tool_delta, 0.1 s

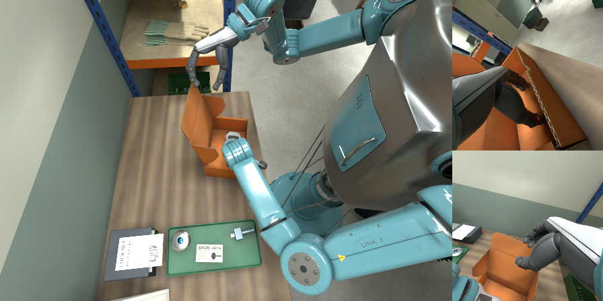R -43 389 419, -14 86 -48, -99 -8 13, 35, tips 15 22 124, 21 71 125, 4 72 126. L 29 667 366, -14 99 2, -2 2 -100, 72, tips 13 -4 124, 21 -90 126, 4 -92 126. Base. Camera 684, 2 87 49, 100 -2 0

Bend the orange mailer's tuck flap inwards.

R498539502500500500501t500500500i500500500m500501500 L502503508500501500502t502501500i501499500m500501500 B500500500
